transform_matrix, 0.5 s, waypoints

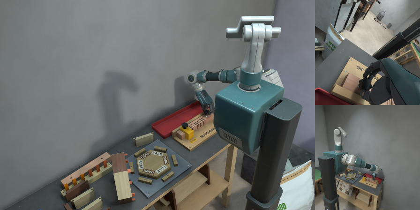R 480 -316 96, -1 0 -100, -99 12 1, 28, tips 14 25 124, 24 68 125, 5 69 125, -10 42 56, -22 42 51. Base. Camera -408 823 1186, 62 -52 -59, -67 -74 -5
matrix: -0.120 -0.993 -0.007 0.480 -0.993 0.120 0.002 -0.316 -0.001 0.007 -1.000 0.096; gripper: 0.028; thumb: 0.014 0.025 0.124; index: 0.024 0.068 0.125; middle: 0.005 0.069 0.125; ring: -0.010 0.042 0.056; little: -0.022 0.042 0.051
base: 0.000 0.000 0.000

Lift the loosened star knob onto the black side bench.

matrix: -0.408 -0.913 -0.007 0.453 -0.913 0.408 0.000 -0.320 0.003 0.007 -1.000 0.107; gripper: 0.014; thumb: 0.018 0.064 0.107; index: 0.020 0.045 0.117; middle: 0.005 0.048 0.116; ring: -0.010 0.043 0.056
base: 0.000 0.000 0.001
